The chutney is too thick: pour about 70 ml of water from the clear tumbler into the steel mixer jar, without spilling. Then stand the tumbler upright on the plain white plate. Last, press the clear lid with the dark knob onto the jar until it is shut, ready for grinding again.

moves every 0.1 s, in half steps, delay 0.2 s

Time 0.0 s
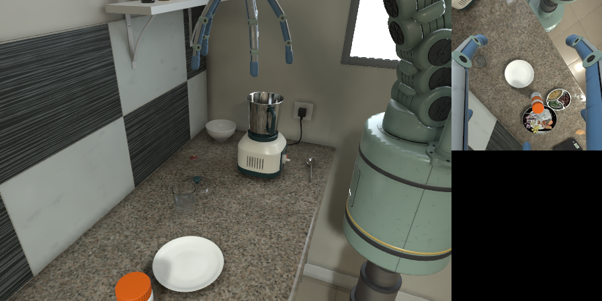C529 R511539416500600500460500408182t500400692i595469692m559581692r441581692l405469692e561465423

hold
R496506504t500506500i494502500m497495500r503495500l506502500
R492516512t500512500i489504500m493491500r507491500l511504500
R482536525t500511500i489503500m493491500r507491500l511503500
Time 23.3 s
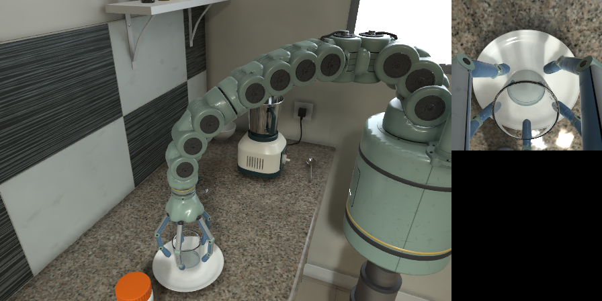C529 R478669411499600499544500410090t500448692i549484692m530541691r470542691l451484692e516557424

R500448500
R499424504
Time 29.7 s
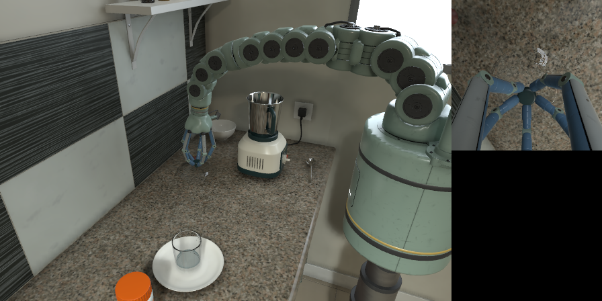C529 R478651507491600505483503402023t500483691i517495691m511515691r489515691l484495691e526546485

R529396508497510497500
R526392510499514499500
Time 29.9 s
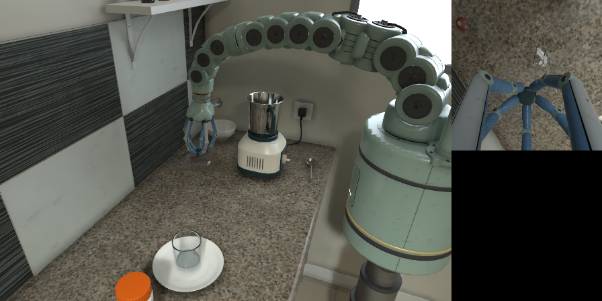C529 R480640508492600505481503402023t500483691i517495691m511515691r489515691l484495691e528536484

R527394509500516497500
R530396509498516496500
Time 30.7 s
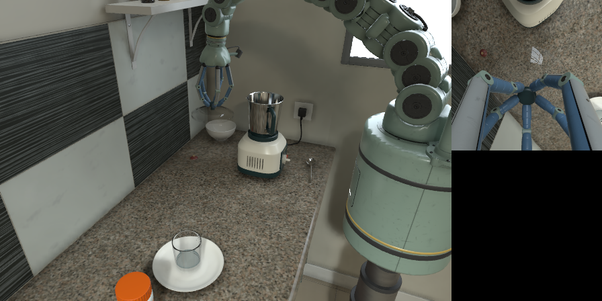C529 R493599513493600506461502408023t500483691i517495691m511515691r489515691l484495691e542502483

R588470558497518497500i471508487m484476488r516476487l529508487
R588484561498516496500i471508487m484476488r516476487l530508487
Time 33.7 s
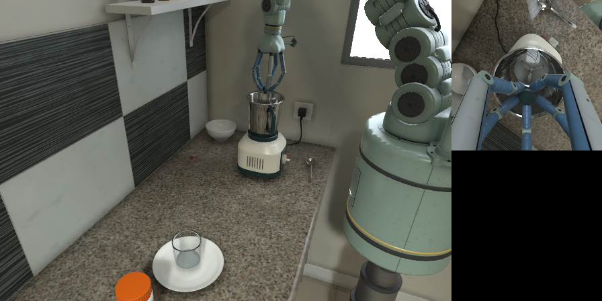C529 R542596544495600507440503420023t500483691i517495691m511515691r489515691l484495691e573494501

hold
R500514500
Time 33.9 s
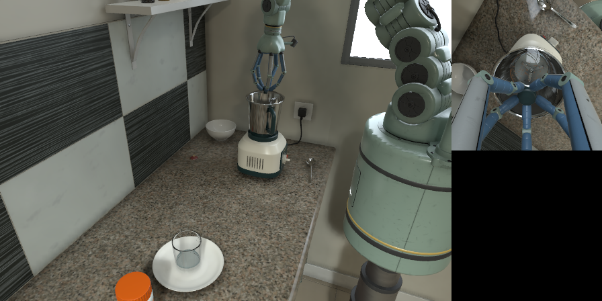C529 R542596544495600507440503420023t500483691i517495691m511515690r489515691l484495691e573494501

R499504499
R499498499
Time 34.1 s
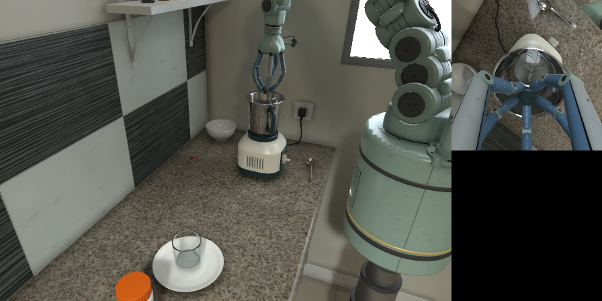C529 R542596544495600507440503420023t500483691i517495691m511515690r489515691l484495691e573494501

R500496500
R500496500
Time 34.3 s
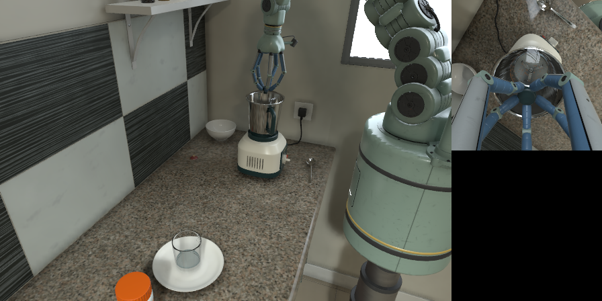C529 R542596544496600507440503420023t500483691i517495691m511515691r489514691l484495691e573494501

hold
hold
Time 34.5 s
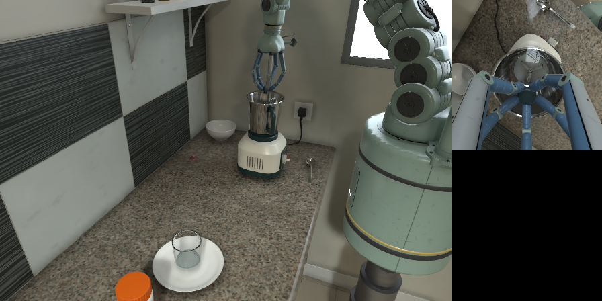C529 R542596544496600506440503420023t500483691i516495691m511515691r489514691l484495691e573494501

R499498499t500511496i485505494m491488494r509488494l515505494
Rt500500499i500500501m500500501r500500501l500500501
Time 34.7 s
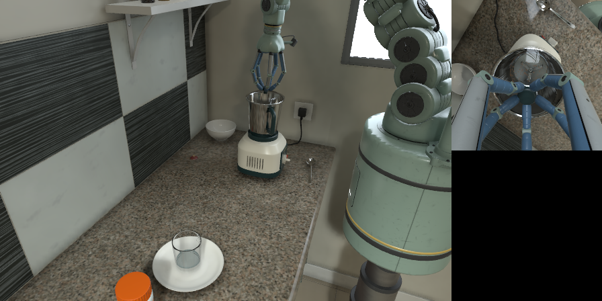C529 R542596544496600506440503420023t500483691i516495691m511515691r489514691l484495691e573494501

R500500500t500499500i501500500m501501500r499501500l499500500
R500498500t500499500i501500500m501501500r499501500l499500500
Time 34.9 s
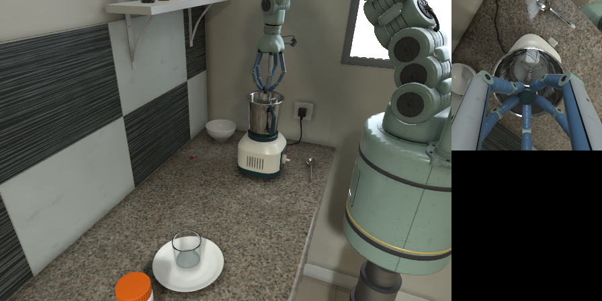C529 R542596544496600507440503420023t500483691i517495691m511515691r489515691l484495691e573493501

R500492500t500499500i501500499m501501499r499501499l499500499
R501480499t500498499i502499499m501502499r499502499l498499499
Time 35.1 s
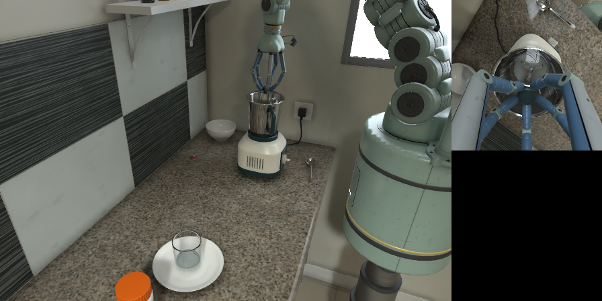C529 R542595544496600507440503420027t500481691i519494692m512516692r488516692l482494692e573493501

R503458494t500492500i508498500m505507500r495506500l492497500
R507440490t500486500i513496500m508511500r492511500l487496500
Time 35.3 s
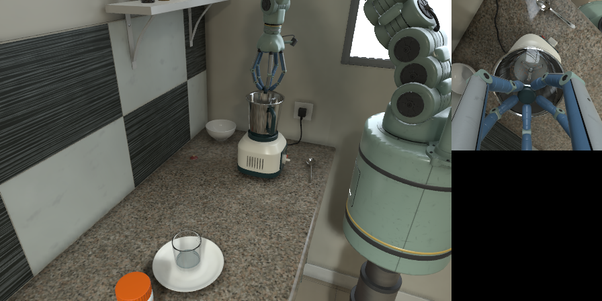C529 R542595544496600506440503420028t500481691i519494692m512517691r488516691l482494692e573493501

R513426480t500483500i516495500m510514500r490513500l484495500
R522422471t500487500i513496500m508510500r492511500l487496500
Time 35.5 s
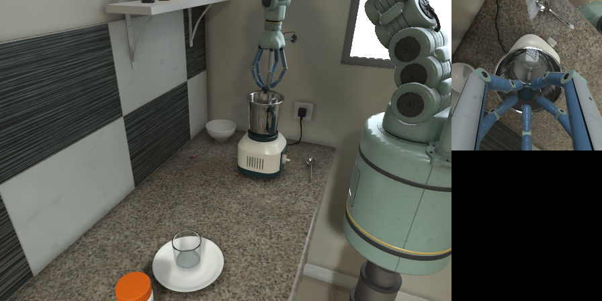C529 R542591544496600507440503420034t500477691i522493691m514519691r486519691l479493691e574491500

R524428465
R524442465
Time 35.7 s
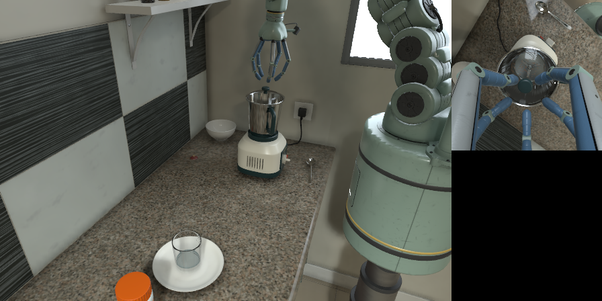C529 R544583542495600507440503420056t500466691i532490691m520528691r480527691l468490691e576486497

R520464472
R512478484
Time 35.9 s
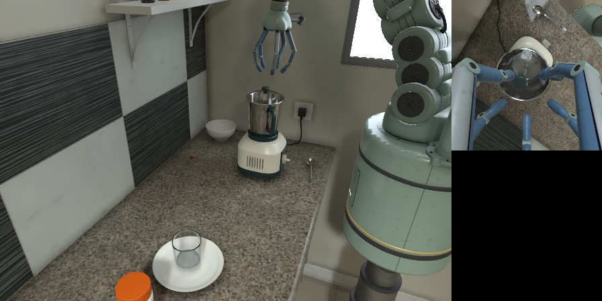C529 R546575538495600508440503420069t500460691i538488691m524533691r476533691l462488691e579480492

R505490491
hold
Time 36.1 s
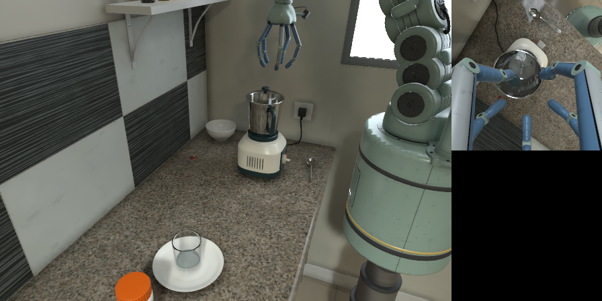C529 R548571535495600507440503420070t500459691i539487691m524533691r476533691l461487691e581477489

hold
hold
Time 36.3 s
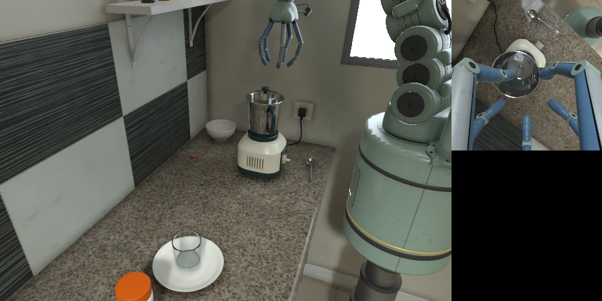C529 R549569534496600507440503420070t500459691i539487691m524533691r476533691l461487691e582476488

hold
hold
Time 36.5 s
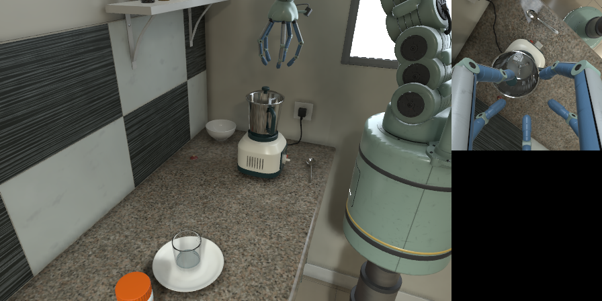C529 R549569534496600507440503420070t500459691i539487691m524533691r476533691l461487691e582476489

hold
hold
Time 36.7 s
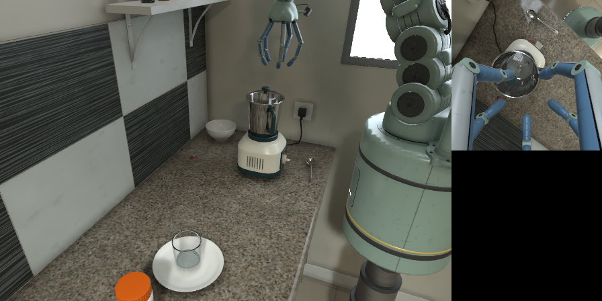C529 R549569534496600507440503420070t500459691i539487691m524533691r476533691l461487691e582476489

hold
hold
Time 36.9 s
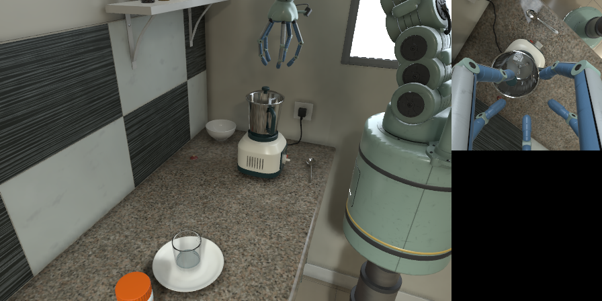C529 R549569534496600506440503420070t500459691i539487691m524533691r476533691l461487691e582476489

hold
hold
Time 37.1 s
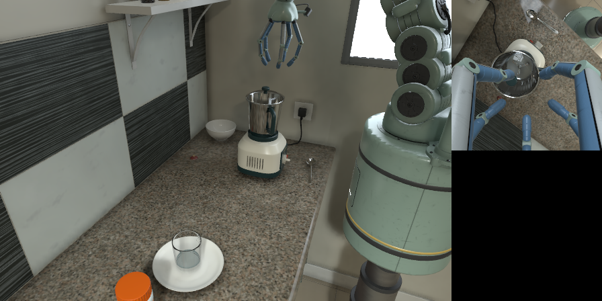C529 R549569534496600506440503420070t500459691i539487691m524533691r476533691l461487691e582476489

hold
hold
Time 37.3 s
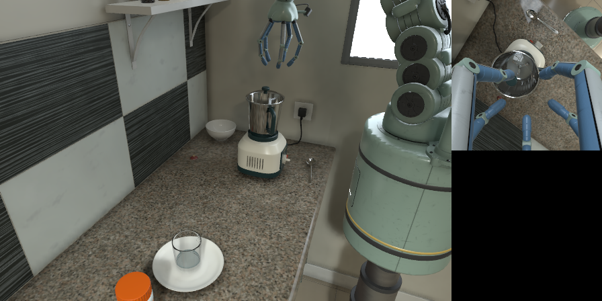C529 R549569534496600506440503420070t500459691i539487691m524533691r476533691l461487691e582476489

hold
hold
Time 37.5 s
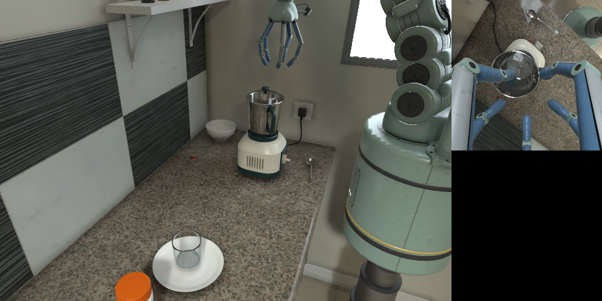C529 R549569534496600506440503420070t500459691i539487691m524533691r476533691l461487691e582476489

hold
hold
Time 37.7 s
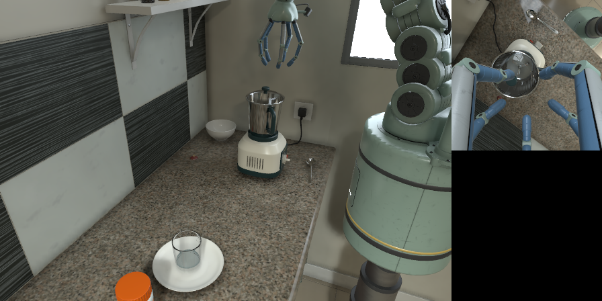C529 R549569534496600506440503420070t500459691i539487691m524533691r476533691l461487691e582476489

hold
hold
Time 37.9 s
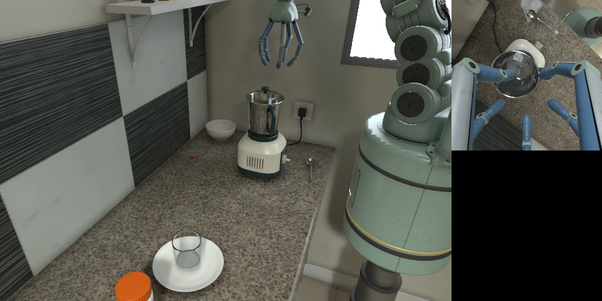C529 R549569534496600506440503420070t500459691i539487691m524533691r476533691l461487691e582476489

done
